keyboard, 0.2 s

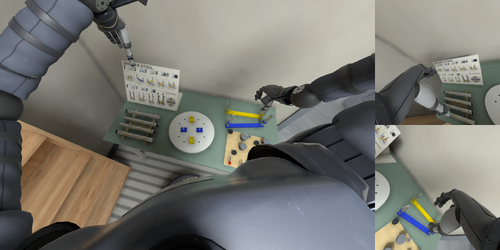R 350 480 374, 8 99 9, -8 -8 99, 48, tips 15 15 124, 24 77 126, 7 79 125, -9 40 66, -21 39 60. L -211 281 447, 0 100 0, 34 0 -94, 96, tips 15 12 123, 21 -106 124, 4 -106 125, -13 -107 122, -28 -104 102. Base. Head -20 62. Camera 820, 0 88 47, 100 0 0

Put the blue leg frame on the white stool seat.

R> d11 f43 s10 k1 e1 l3 x1 thumb 0 1 0 index 0 -1 0 middle 0 -2 0
